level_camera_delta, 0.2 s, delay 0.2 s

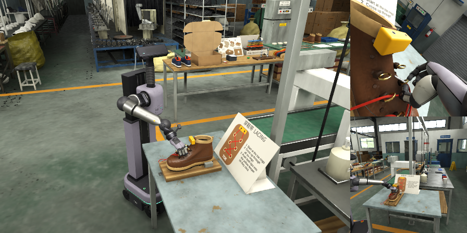R 43 843 1214, 25 97 0, 52 -14 -84, 4, tips 14 27 91, 15 52 91, 5 36 62, -8 34 56. Base. Camera 968, 0 44 90, 100 1 0

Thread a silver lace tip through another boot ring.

R495479500500500500499t500500500i500499500m500500500r500500500 B500500500
